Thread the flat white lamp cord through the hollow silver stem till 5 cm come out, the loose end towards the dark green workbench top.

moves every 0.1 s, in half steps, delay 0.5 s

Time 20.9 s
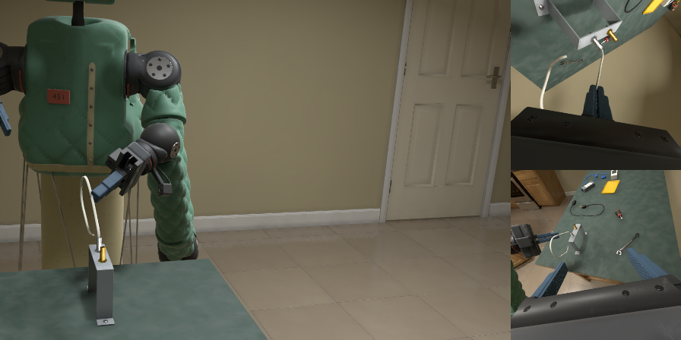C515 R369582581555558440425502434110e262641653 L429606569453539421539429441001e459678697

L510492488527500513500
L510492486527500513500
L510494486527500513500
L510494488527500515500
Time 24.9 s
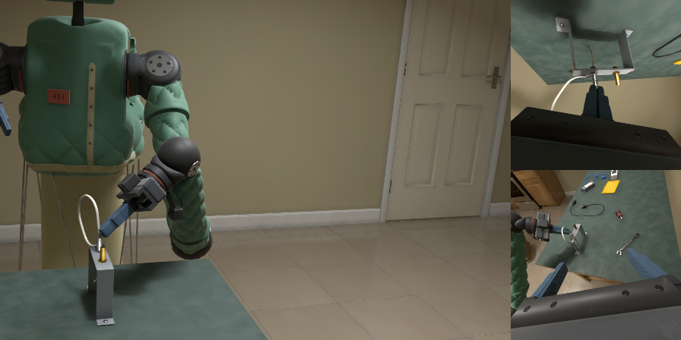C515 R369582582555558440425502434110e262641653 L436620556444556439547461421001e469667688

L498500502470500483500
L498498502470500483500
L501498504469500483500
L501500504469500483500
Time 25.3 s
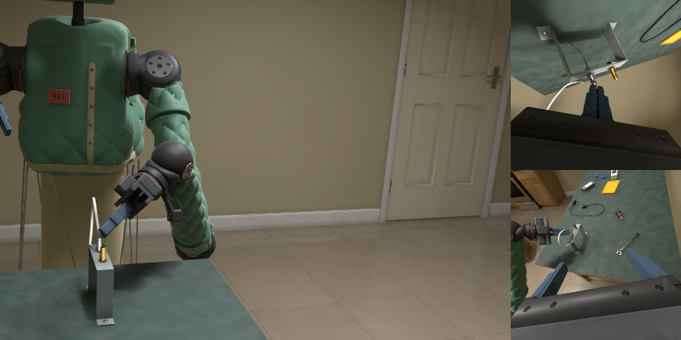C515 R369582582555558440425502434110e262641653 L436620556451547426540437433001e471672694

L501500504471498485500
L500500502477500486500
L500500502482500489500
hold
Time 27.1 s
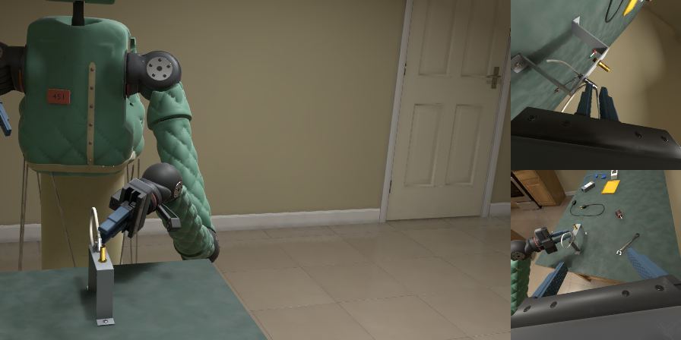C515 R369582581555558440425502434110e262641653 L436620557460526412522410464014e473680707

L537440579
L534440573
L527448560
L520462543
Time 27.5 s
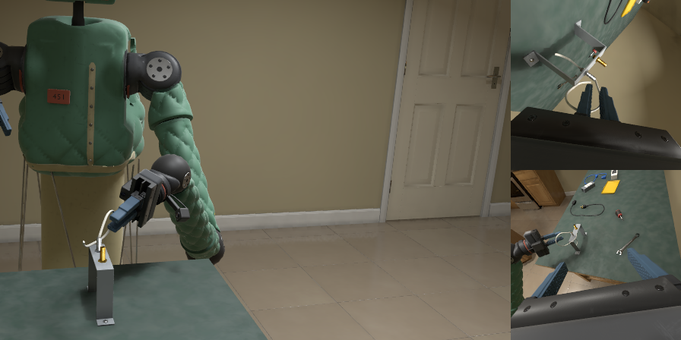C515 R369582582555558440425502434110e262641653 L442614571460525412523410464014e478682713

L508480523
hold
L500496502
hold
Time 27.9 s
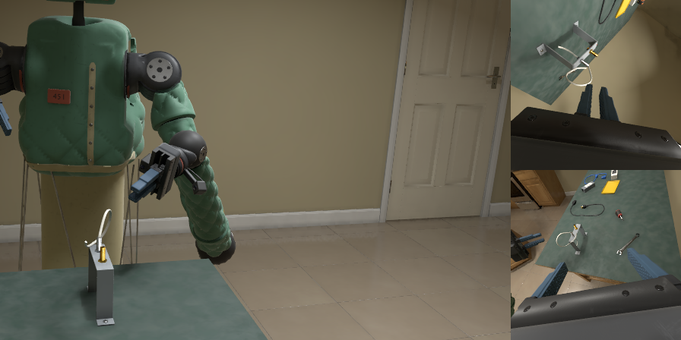C515 R369582582555558440425502434110e262641653 L448604583460525412522410464014e486681717

hold
hold
L498496502
hold
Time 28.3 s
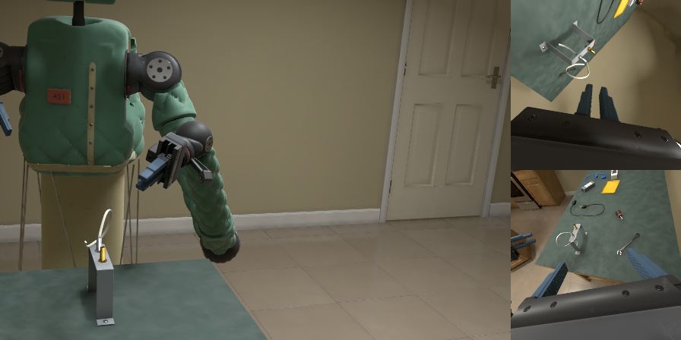C515 R369582581555558440425502434110e262641653 L449602586460526412523410464014e487681718

hold
L498496502
hold
hold
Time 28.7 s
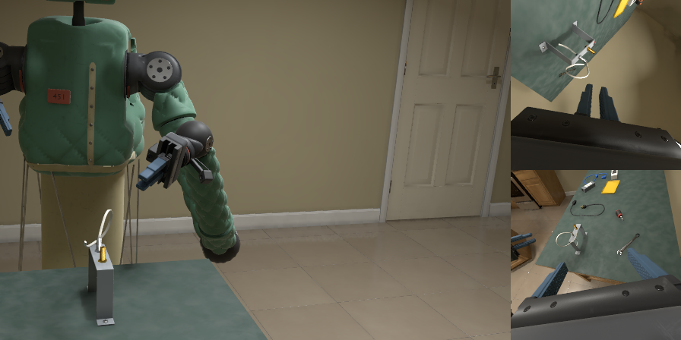C515 R369582582555558440425502434110e262641653 L449602586460526412522410464014e487680718

hold
hold
hold
hold
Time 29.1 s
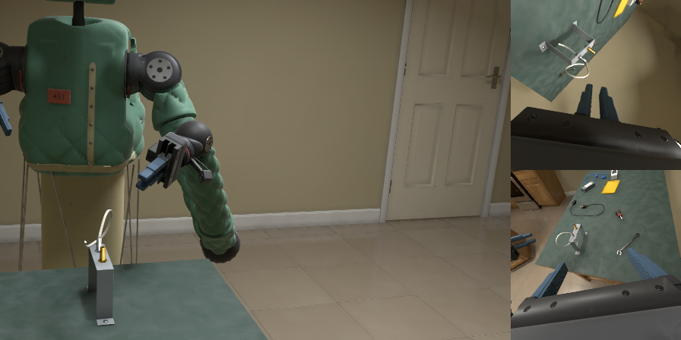C515 R369582582555558440425502434110e262641653 L449602586460526412522410464014e487680718

done
